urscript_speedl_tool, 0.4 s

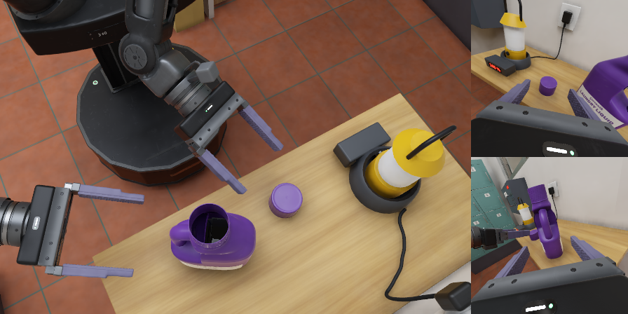R -144 585 100, 97 25 -5, -6 3 -100, 100. L 55 606 223, 70 44 -57, -63 0 -77, 92. Camera 687, 3 93 37, 100 -3 0

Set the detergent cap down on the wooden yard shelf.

speedl(in_tool([0.000, 0.000, 0.000, 0.00, 0.00, 0.00]), a=5) # right
rq_move(22) # right
speedl(in_tool([0.010, 0.000, -0.027, 0.00, 0.00, 0.00]), a=5) # left
rq_move(42) # left
